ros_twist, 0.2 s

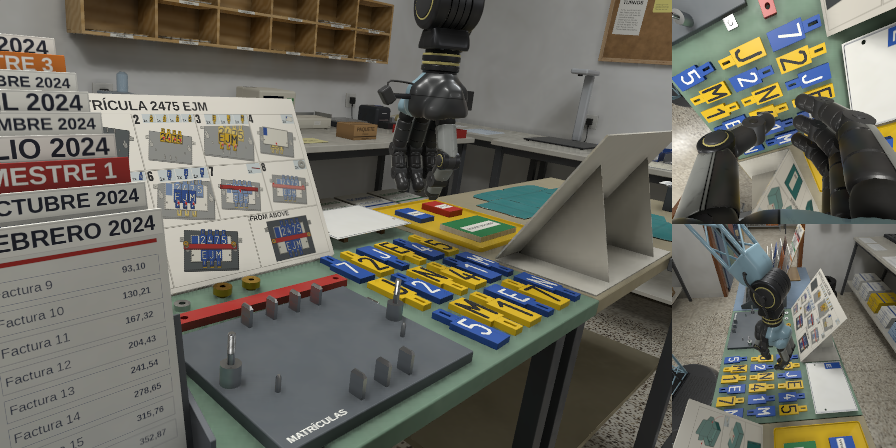R 771 -61 160, -1 -1 -100, 98 -17 -1, 23, tips 0 -24 176, 30 22 178, 0 22 178, -30 22 178. Base. Camera 97 511 335, 82 -49 -29, -49 -87 9

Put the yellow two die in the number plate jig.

twist: {linear: {x: 0.045, y: 0.081, z: -0.105}, angular: {x: 0.00, y: -0.02, z: -1.54}}
gripper: {position: 0.024}
thumb: {thumb_x: 0.000, thumb_y: 0.000, thumb_z: 0.000}
index: {index_x: 0.000, index_y: 0.000, index_z: 0.000}
middle: {middle_x: 0.000, middle_y: 0.000, middle_z: 0.000}
ring: {ring_x: 0.000, ring_y: 0.000, ring_z: 0.000}
cmd_vel: {linear: {x: 0.000, y: 0.000}, angular: {z: 0.00}}
